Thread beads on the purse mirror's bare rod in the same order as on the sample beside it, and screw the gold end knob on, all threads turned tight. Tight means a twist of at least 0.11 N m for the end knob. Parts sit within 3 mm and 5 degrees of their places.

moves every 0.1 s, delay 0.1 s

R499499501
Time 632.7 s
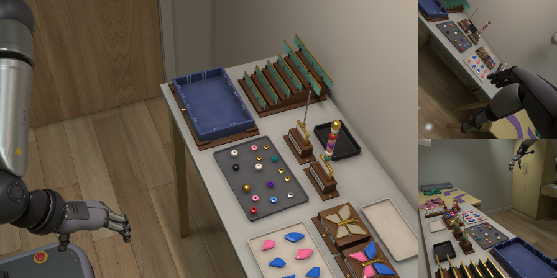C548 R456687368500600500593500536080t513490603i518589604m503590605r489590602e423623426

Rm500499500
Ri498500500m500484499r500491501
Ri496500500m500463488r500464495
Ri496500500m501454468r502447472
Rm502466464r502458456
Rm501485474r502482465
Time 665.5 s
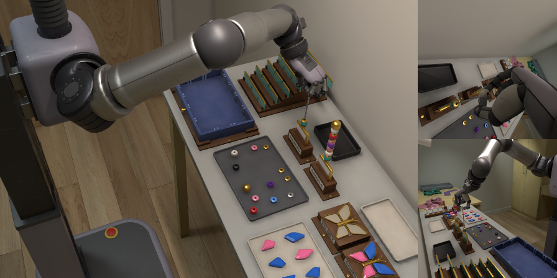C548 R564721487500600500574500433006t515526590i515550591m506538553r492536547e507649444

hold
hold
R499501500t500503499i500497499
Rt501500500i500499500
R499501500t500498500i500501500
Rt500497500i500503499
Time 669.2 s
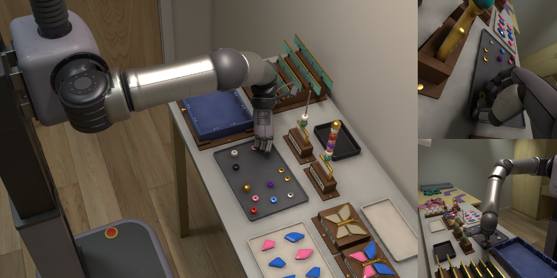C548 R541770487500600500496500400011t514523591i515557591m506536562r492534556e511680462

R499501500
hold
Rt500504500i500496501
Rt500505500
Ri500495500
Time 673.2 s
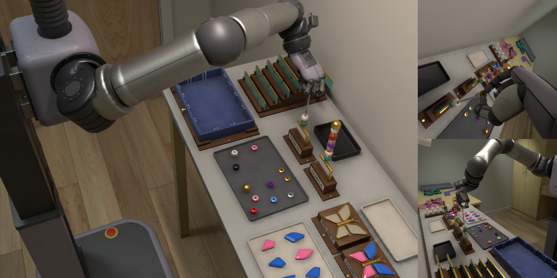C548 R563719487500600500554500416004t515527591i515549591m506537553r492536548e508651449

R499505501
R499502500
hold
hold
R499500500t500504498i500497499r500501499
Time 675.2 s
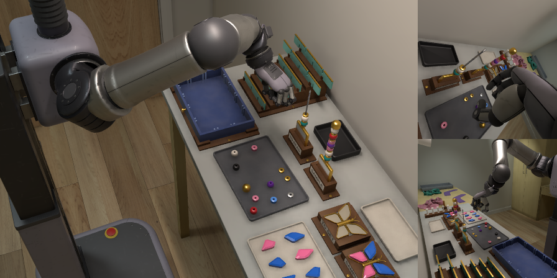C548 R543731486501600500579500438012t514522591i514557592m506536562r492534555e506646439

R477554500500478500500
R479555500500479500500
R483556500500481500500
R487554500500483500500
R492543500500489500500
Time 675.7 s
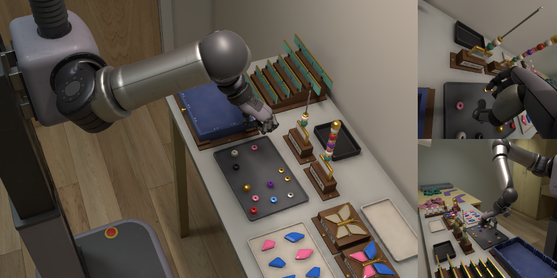C548 R535755486500600500594500465012t514522591i514557592m506536562r492534555e510656443

R496531500500494500500
R498516501
R499507500
hold
hold
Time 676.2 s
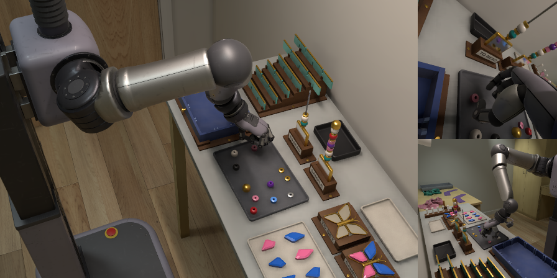C548 R534764486500600500595500470012t514522591i514557592m506536562r492534555e512661446

hold
R499506501
R499513501
R499517501
R499515501
R499511501
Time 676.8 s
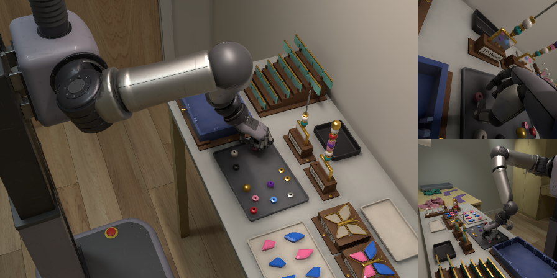C548 R534768486500600500595500470012t514522591i514557592m506536562r492534555e512664447

R499507500
R499504500
hold
hold
Rt501504500i501496500
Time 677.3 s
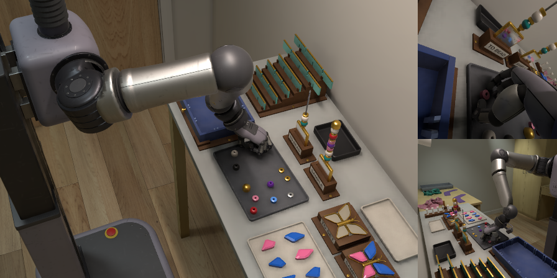C548 R534771486500600500595500470012t514522591i514557592m506536562r492534555e513667448

Rt501505500i501495500
Ri500495500
Ri500495500
Rt500499500i500499500
Rt500499499i501498499
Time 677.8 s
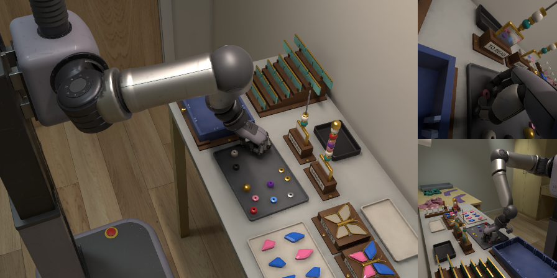C548 R534771486500600500595500470005t515526591i515552592m506536562r492534555e513667448

Rt500503498i501496498m500500498r500500498
Rt500505497i501495497m500500497
Rr500500498
R499495501t501506498i501494498m500500497r500500498
R500490501r500500498
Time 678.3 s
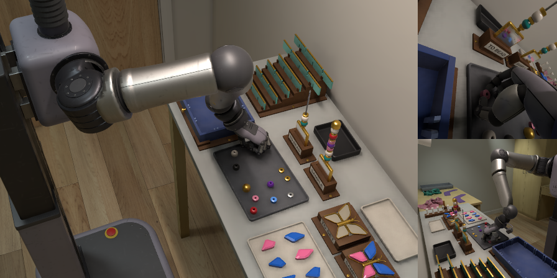C548 R534771486500600500595500470004t514526589i516550591m506536559r492534553e513667448

R500479501m500500497r500500498
R501469500t501507498r500500498
R504455500m500500497r500500498
R508444501
R514438502r500501498e485462475
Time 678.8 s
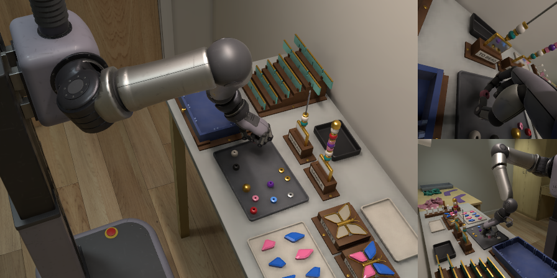C548 R534761486500600500595500470004t514526590i516549592m506536555r492534550e511659445

R517437502m500501499
R520437501
R522437502m500501499r500501499
R525439502
R530443503
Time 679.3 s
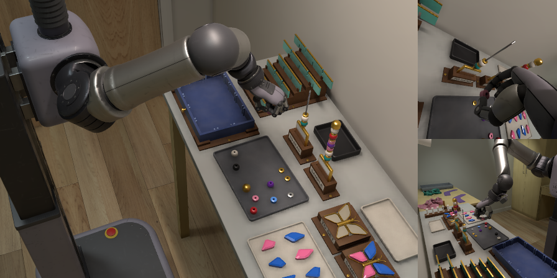C548 R542734486500600500595500470004t514526590i516549592m506537553r492535548e504644435

R539455503
R546469503
R542484503
R533494502500500500500
R518499502
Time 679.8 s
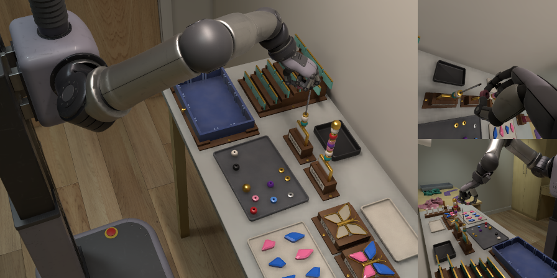C548 R560715487500600500595500470004t514526590i516549592m506538553r492536547e502641433

hold
hold
hold
hold
R499504500
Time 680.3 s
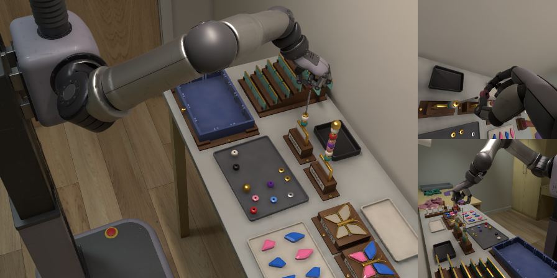C548 R564715487500600500595500470004t514526590i516549592m506538553r492536547e503643435

R499508500
R499510500
R499508500
R498507500
R498506501
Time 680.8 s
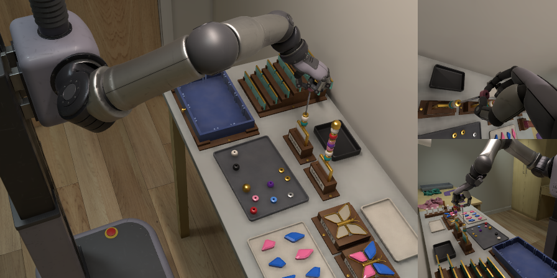C548 R564718487500600500595500470004t514526590i516549592m506538553r492536547e504644435

R498506501
R499506501
R499504501
Rt502506498r500500499
hold
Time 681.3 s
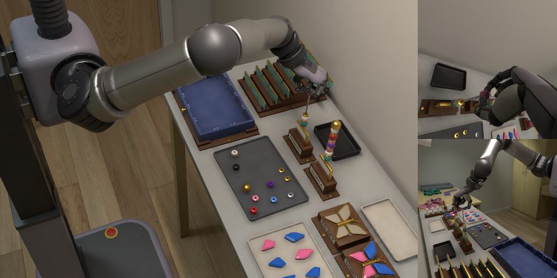C548 R564722487500600500595500470004t514526590i516549592m506538553r492536547e505645436

hold
R499500500t501503499i500497499
R499501500t499500500i500499500r500500501
Rt499498500i500502500
Rt499497500i500503500
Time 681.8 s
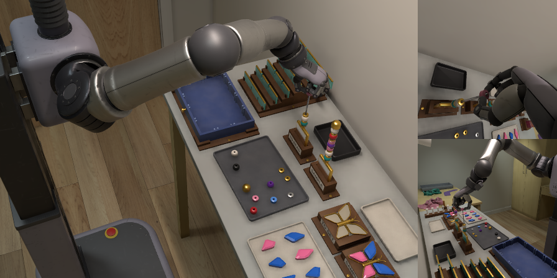C548 R564722487500600500595500470005t515526591i515550592m506538553r492536547e505645436

Rt500496500i500504499
R499498501t500500499i500501500
R499491501t500497500i499506500m500499504r500499503
R497484499t500498500i499505500m500499506r500499504
R489479488m500499506r500499505
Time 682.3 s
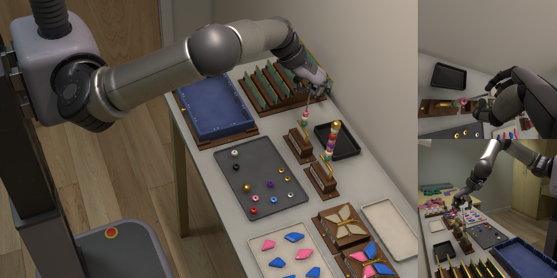C548 R564721487500600500595500470011t514522590i515554592m506537554r492536548e505645436

R480482475m500500505r500499504
R473497463r500499504
R470515458m499500502
R472534461
R475545467m500500501e500514472
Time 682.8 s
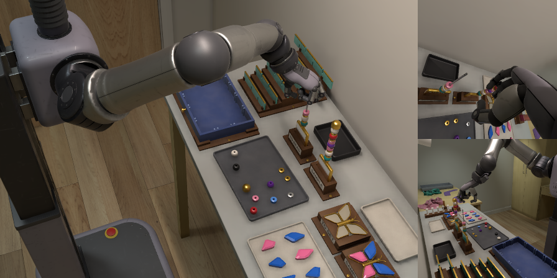C548 R557718476500600500595500470014t514520590i515558592m505536561r492534555e500641423

R478551471e505520479
R479553472
R480554473
R481554475
R484554480
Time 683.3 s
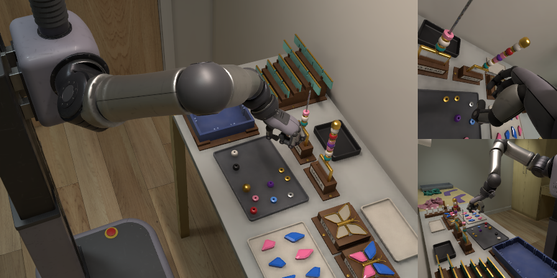C548 R547740462500600500595500470014t514520590i515558592m505536562r492534555e501649414

R488553485
R493544492e513528504
R496532496
R498517499
hold
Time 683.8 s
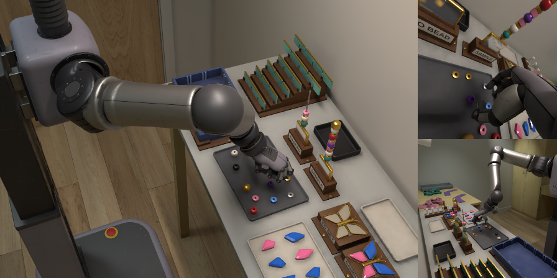C548 R542762455500600500595500470014t514520590i515558592m505536562r492534555e507661414

R499501501
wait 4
R500499501
hold
hold
hold
R499507500
R499514500
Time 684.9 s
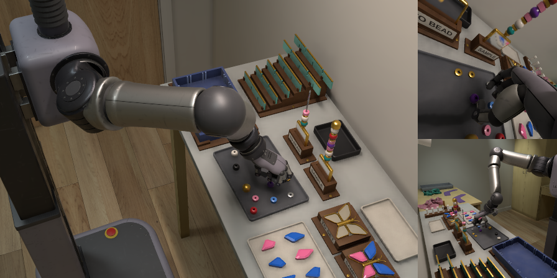C548 R542764455500600500595500470014t514520590i515558592m505536562r492534555e507662415

R499518501
R499516501
R499511501
R499507500
hold
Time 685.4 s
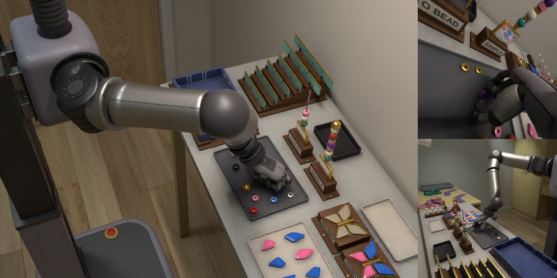C548 R542770455500600500595500470014t514520590i515558592m505536562r492534555e509666417

R499501501
hold
Rt500504500i500496500
Rt500505500i500495500
Ri500495500
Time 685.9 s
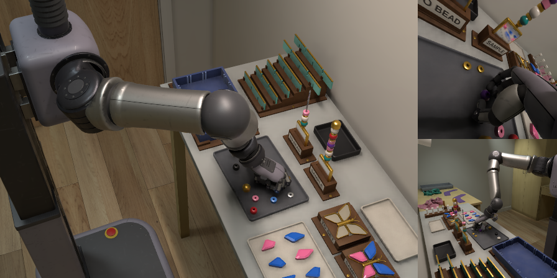C548 R542771455500600500595500470011t514522591i514556592m505536562r492534555e510667418

Ri500495500
Rt500498500i500499500
Rt500500499i500498499m500500499r500500499
Rt501503498i501496497m500500497r500500498
Rt501506498i501495497r500500497
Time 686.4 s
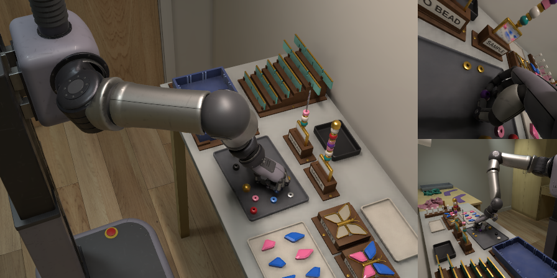C548 R542771455500600500595500470008t514523590i515552592m506536562r492534555e510667418

Rm500500497
R499496500t501506498i501495498m500500497r500500498
R500491500r500500498
R500481501i501494498m500500497r500500498
R500472502t500505498r500500498
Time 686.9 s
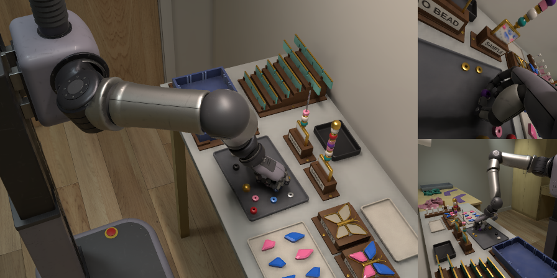C548 R542769455500600500595500470006t515526590i515552591m506536557r492534551e509666417

R502460506i501494498m500500497r500500498e488475488
R505450510
R509445516m500501498r500501498
R512444520
R514445523
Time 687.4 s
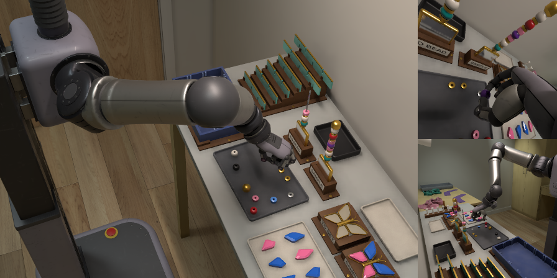C548 R545747460500600500595500470006t514526590i515551591m506537553r492535548e503653414

R516446524e490476507
R516446525r500501499
R516447526
R518450529
R521456533
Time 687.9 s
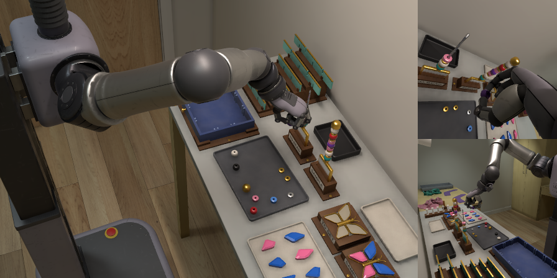C548 R553724471500600500595500470006t514526590i515551591m506537553r492536547e500643419

R525467538
R526479541
R522491535
R516497526
R508500514
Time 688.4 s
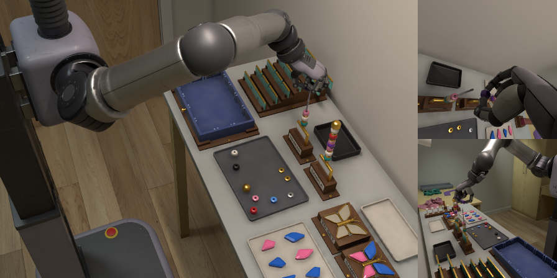C548 R563715485499600500595500470006t514526590i515551591m506537553r492536547e502642431

hold
hold
hold
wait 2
R499504500
R499508500
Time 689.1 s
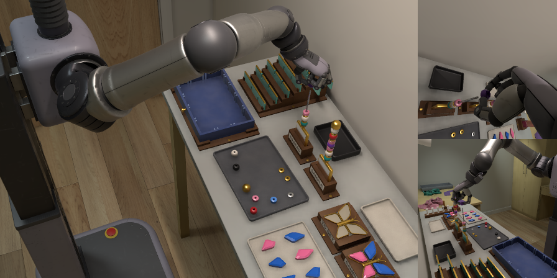C548 R564715487500600500595500470006t514526590i515551591m506537553r492536547e503643435

R499509500
R499508501
R499507501
R498506501
R498506501
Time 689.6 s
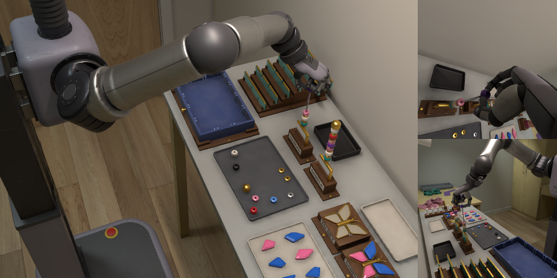C548 R564719487500600500595500470006t514526590i515551591m506537553r492536547e504644436

R499506501
R499504501
hold
Rt502505499r500501500
hold
